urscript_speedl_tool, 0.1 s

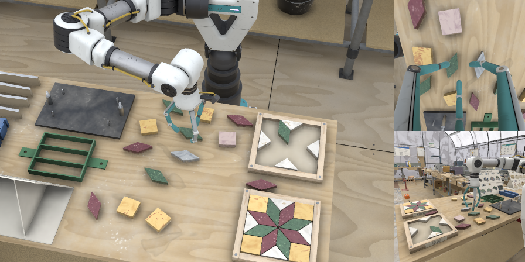R -33 1389 1073, 1 100 0, -64 0 -76, 58, tips 0 -35 200, 30 18 199, -31 18 199. Base. Camera 1446, 0 79 61, 100 1 0

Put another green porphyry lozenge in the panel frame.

speedl(in_tool([0.003, -0.001, 0.000, 0.00, 0.00, 0.00]), a=5)
rq_move(171)
set_thumb([0.000, 0.000, 0.000])
set_index([0.000, 0.000, 0.000])
set_middle([0.000, 0.000, 0.000])
set_base([-0.057, 0.006, 0.00])
